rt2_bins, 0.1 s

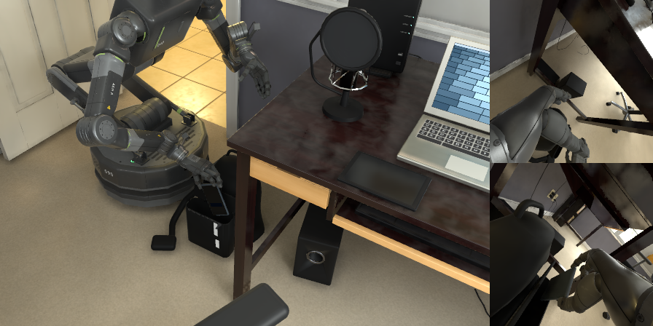R 481 -198 332, 41 -6 -91, 90 21 39, 44, tips 15 7 124, 15 86 125, 6 45 62, -15 112 110, -32 101 95. L 509 50 637, 35 -85 -39, -65 -52 56, 96, tips 15 12 123, 21 -106 124, 4 -106 125, -13 -107 122, -28 -104 102. Camera 1256 -1209 1506, -40 65 -64, 84 54 2

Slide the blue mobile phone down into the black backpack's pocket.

0 128 127 117 128 128 128 179 128 128 128 128 128 128 128 128 128 128 128 128 128 128 128 128 128 128 128 128 128 0 128 128 128 128 128 128 128 128 128 128 128 128 128 128 128
